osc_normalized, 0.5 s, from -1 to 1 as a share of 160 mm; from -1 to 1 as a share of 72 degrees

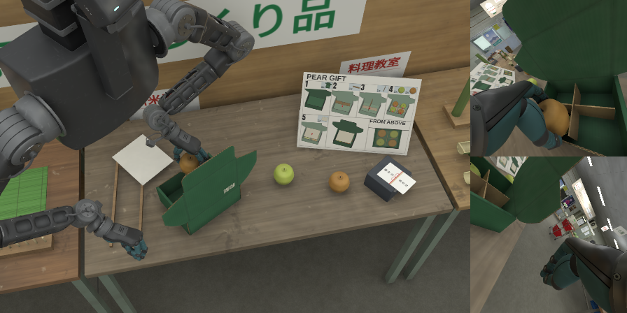R 187 -169 950, 35 -17 -92, 78 60 19, 0, tips 13 41 124, 23 47 124, 6 50 125, -10 41 60. L 79 184 958, -2 -6 -100, -88 -47 4, 65, tips 16 -8 124, 24 -88 125, 7 -87 125, -10 -43 56. Base. Camera 852 -418 2349, -39 42 -82, 77 64 -4

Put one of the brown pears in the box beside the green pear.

[0.000, 0.000, 0.000, 0.000, 0.000, 0.000, 1.00, 0.000, 0.000, 0.000, 0.000, 0.000, 0.000, 0.000, 0.000, 0.000, 0.000, 0.000, 0.000, 0.549, 0.055, 0.032, 0.074, -0.073, 0.131, -0.05, 0.000, 0.000, 0.000, 0.000, 0.000, 0.000, 0.000, 0.000, 0.000, 0.000, 0.000, 0.000, 0.000, 0.000, 0.000]
